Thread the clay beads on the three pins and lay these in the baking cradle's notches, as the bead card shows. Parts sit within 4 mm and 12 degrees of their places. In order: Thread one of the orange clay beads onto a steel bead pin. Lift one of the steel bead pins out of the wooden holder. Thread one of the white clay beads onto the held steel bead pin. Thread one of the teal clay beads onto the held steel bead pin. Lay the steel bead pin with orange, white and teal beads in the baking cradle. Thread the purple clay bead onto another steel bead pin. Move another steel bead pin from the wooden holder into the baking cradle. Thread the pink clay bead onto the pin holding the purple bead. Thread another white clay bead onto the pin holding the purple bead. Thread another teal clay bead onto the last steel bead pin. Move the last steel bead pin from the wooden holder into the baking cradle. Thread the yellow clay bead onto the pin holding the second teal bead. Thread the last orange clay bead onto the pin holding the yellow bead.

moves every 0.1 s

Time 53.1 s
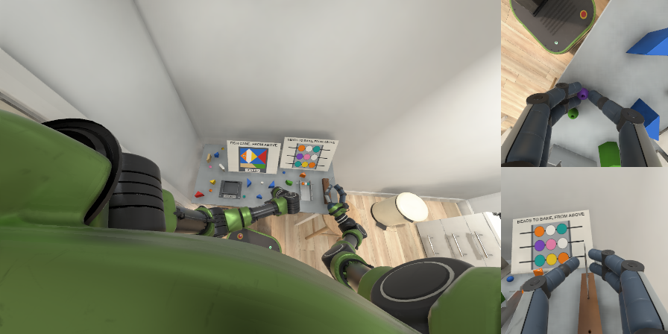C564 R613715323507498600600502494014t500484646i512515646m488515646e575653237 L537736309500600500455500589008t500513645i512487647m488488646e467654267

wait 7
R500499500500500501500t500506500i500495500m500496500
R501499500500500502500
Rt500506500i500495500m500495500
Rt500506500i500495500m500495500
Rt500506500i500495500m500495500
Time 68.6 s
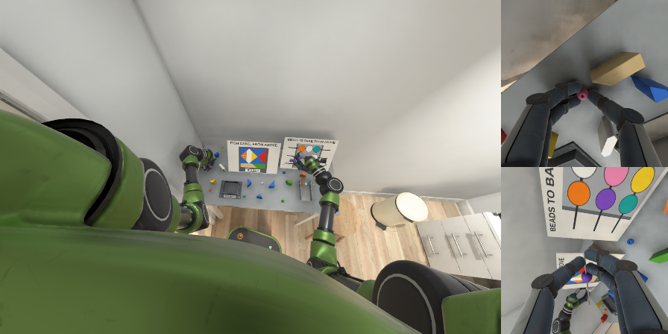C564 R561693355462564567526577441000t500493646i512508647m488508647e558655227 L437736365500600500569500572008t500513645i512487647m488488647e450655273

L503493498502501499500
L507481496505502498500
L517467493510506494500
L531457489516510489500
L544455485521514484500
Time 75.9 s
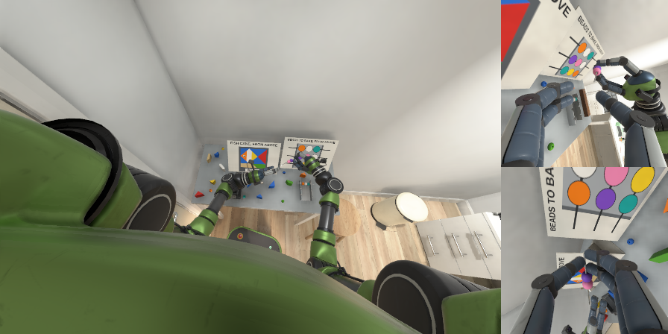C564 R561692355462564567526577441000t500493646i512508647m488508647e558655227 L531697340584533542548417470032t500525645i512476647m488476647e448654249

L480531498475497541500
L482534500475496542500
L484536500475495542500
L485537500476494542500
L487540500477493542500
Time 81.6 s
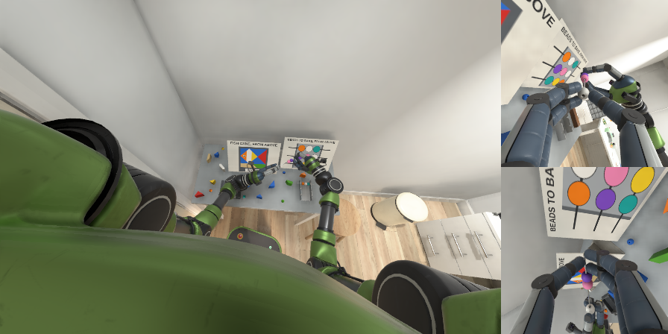C564 R561692355462564567526577441000t500493646i512508647m488508647e558655227 L534693342588505546527414458008t500514645i512487647m488490647e451655259

L508499503
L507499503
L505500502
hold
hold
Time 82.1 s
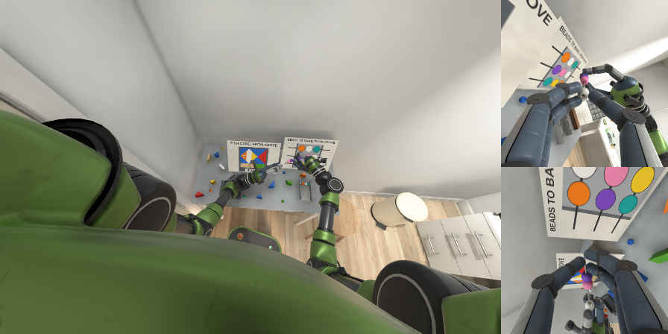C564 R561693355462564567526577441000t500493646i512508647m488508647e558655227 L536693343588505546527414458008t500514645i512487647m488490647e452655261

hold
L503499501
L508499503
L513500505
L517500507
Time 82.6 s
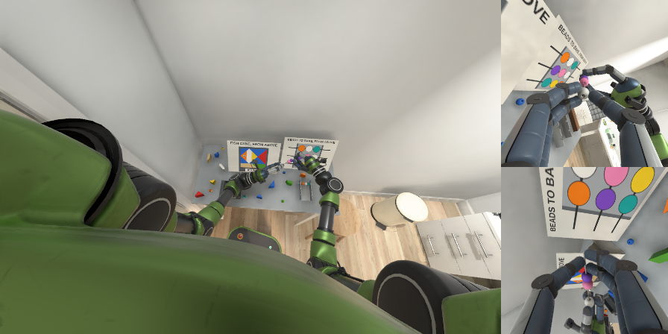C564 R561692355462564567526577441000t500493646i512508647m488508647e558655227 L539693345589505546527414458008t500514645i512487647m488490647e453655262

L517500507
L515500507
L511500505t500497499i500504498
L508500503
L505499502
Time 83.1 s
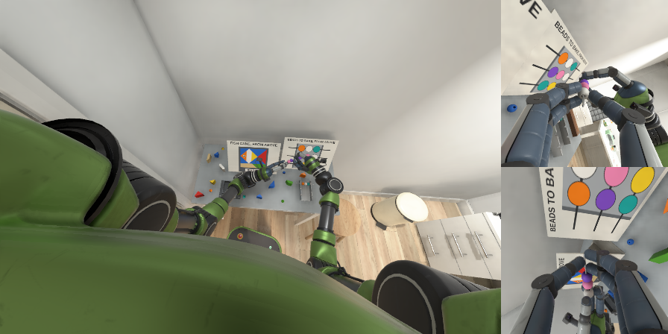C564 R561693355462564567526577441000t500493646i512508647m488508647e558655227 L544693347588505546527414458008t500514645i512487646m488490647e456655267

hold
hold
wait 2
L500499499499500499500t500499500i500502500m500501500
Lt500499500i500501500m500501500
Lt500501500i500498500m500498500
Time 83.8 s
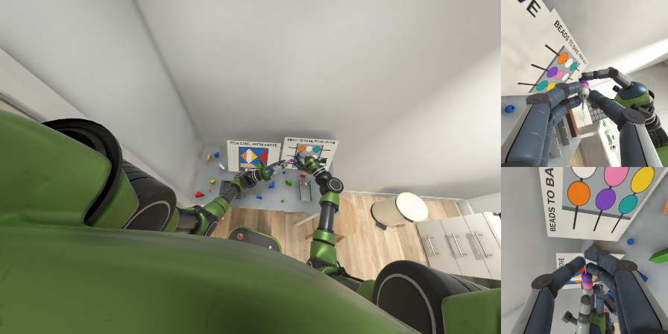C564 R561693355462564567526577441000t500493646i512508647m488508647e558655227 L545693347589505546527413458009t500515646i512487647m488489647e456655268

Lt500503500i500497500m500497500
Lt500504500i500496500m500496500
L499500499t500508500i500492500m500490500
L496499497t500508500i500492500m500489500
L492499495501500501500
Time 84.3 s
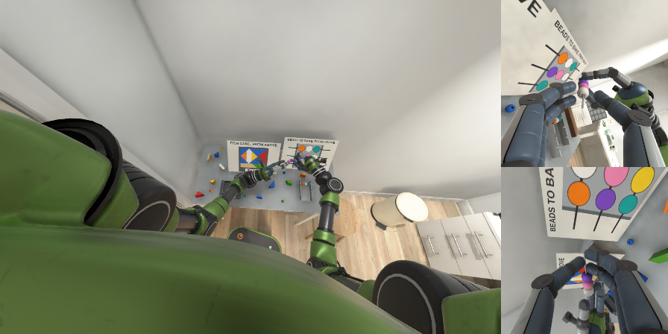C564 R561693355462564567526577441000t500493646i512508647m488508647e558655227 L545693347589505546526413458025t500522646i512480647m488481647e456655268

L486499492
L480499489502500501500
L475499486506502501500i500499500
L472502484512504503500
L478506485523508506500
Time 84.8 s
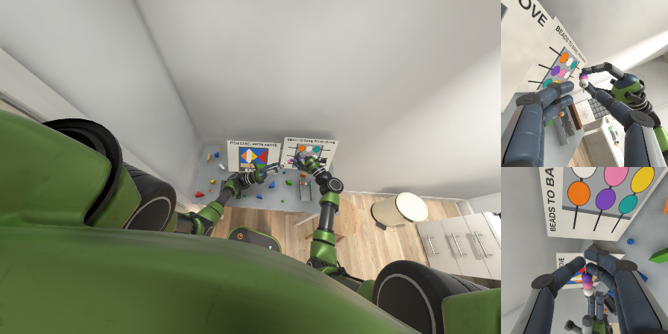C564 R561692355462564567526577441000t500493646i512508647m488508647e558655227 L536693343590504544528418450031t500525646i512476647m488476647e453655262

R500500499499499500500 L485512486532511508500
R501503497496493498500 L492515488539514510500
R501507495492486495500 L495518488542516511500
R502511493488479492500 L497519488543517511500
R503513490485473489500 L497520487542518510500
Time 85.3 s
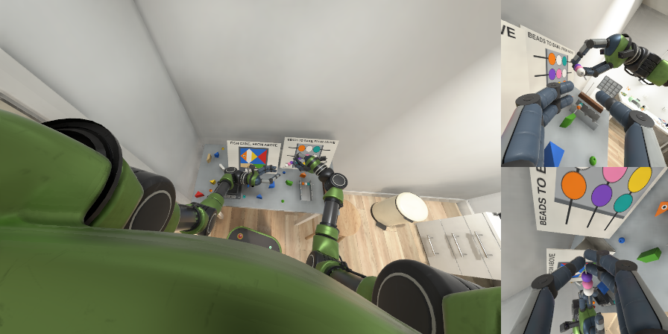C564 R561695353456572554540570440000t500493646i512508647m488508647e560655232 L533700337596497526523461411032t500525646i512476647m488476647e456655272

R504514488484470486500 L496520487542519510500
R504514487484468484500 L495520488542520510500
R504514487485468482500 L493520489542521509500
R504513487486468481500 L492519489541522509500
R503513487488468479500 L490518489540524508500
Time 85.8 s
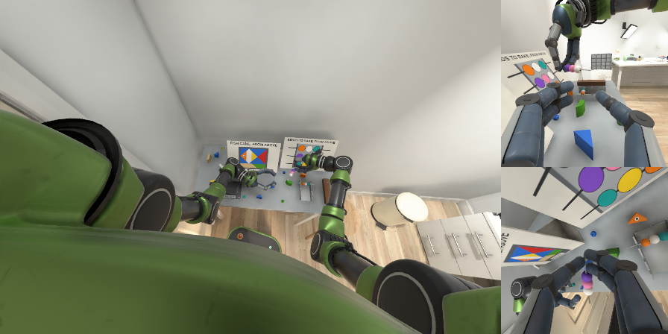C564 R562702347460590518578544455000t500493646i512508647m488508647e566653247 L531708332600502498498519402032t500525646i512476647m488476647e458653281

R503513487489468478500 L488516490539525508500
R502513487492468478500 L485514490538527508500
R502512487494468478500 L483512491537528508500
R502512487496468478500 L480510492536530509500
R502512487498468477500 L479508492535531509500
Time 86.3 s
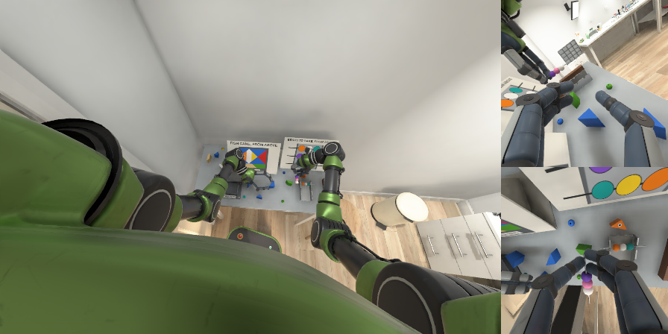C564 R564708342487599497599513493000t500493646i512508647m488508647e567650258 L524714327591523467460563433032t500525646i512476647m488476647e459653283

R502513486500468477500 L478507491534531509500
R502513486502468477500 L477505491533532509500
R502513485504468478500 L476504491533532509500
R502512485506468479500 L476503491533532510500
R503512485508468480500 L475503490532533510500
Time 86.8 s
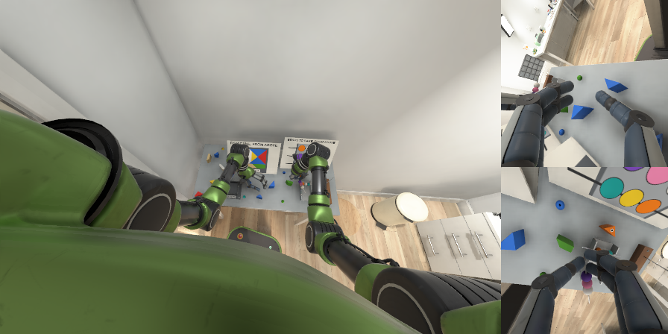C564 R566714336519598504591481537000t500493646i512508647m488508647e562651256 L514717323566554448433574491032t500525646i512476647m488476647e458654276

R503511485509467481500 L475503491532533510500
R504511485511467482500 L476503491532533510500
R504511485513467483500 L476503490532533510500
R505511484514467484500 L476504490531533510500
R505510484516467486500 L476506490531533511500
